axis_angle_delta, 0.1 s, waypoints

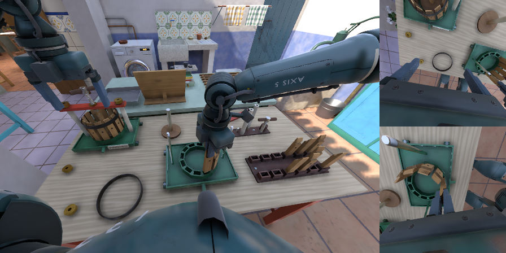R 356 -23 177, -1 0 -100, -87 -50 1, 6. L 369 337 319, -2 1 -100, 26 -96 -1, 110. Base. Head 7 43. Camera 112 10 509, 73 9 -68, 12 -99 0

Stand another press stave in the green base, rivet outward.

right position: 0.0 0.1 -1.0; gripper: 0.0
left position: 0.0 -0.1 0.0
base: 0.0 0.1 -0.1
head: 0.5 0.0
